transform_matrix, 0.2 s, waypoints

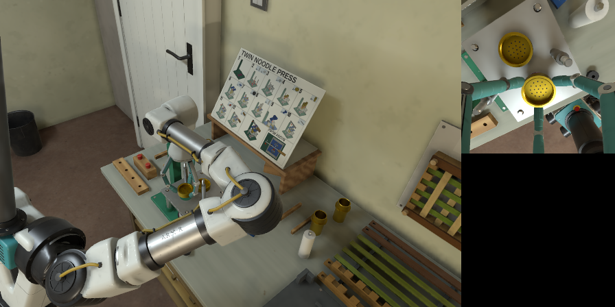R 520 -111 141, 0 0 -100, -96 -28 0, 45, tips 0 -29 199, 26 15 199, -25 15 199. Base. Camera -28 -647 929, 64 43 -64, 58 -81 4
matrix: 0.276 -0.961 0.000 0.520 -0.961 -0.276 0.000 -0.111 0.000 0.001 -1.000 0.141; gripper: 0.045; thumb: 0.000 -0.029 0.199; index: 0.026 0.015 0.199; middle: -0.025 0.015 0.199
base: 0.000 0.000 0.000

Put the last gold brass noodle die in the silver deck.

matrix: 0.276 -0.961 0.009 0.521 -0.961 -0.276 -0.014 -0.110 0.016 -0.005 -1.000 0.133; gripper: 0.031; thumb: 0.000 -0.010 0.194; index: 0.000 -0.001 0.190; middle: -0.001 0.002 0.191
